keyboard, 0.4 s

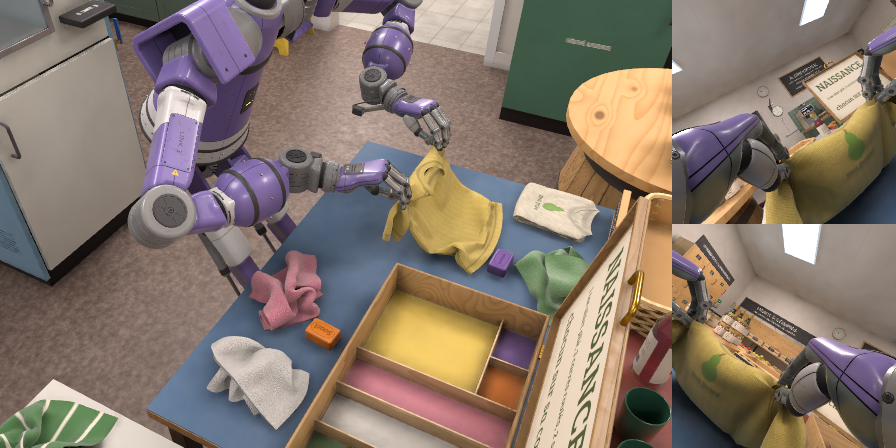R 135 768 945, 72 69 -8, 69 -72 -9, 0, tips 18 47 121, 21 60 126, 5 56 126, -12 50 122. L 230 767 1131, 49 69 -52, -48 72 50, 0, tips 15 -49 120, 22 -60 126, 4 -58 125, -12 -52 122. Base. Camera 1699, 0 66 75, 100 0 0

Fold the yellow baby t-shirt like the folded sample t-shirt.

R> a13 f10 w5 q4 l1 L> a14 f10 w7 k1 e5 l1 index -1 1 0
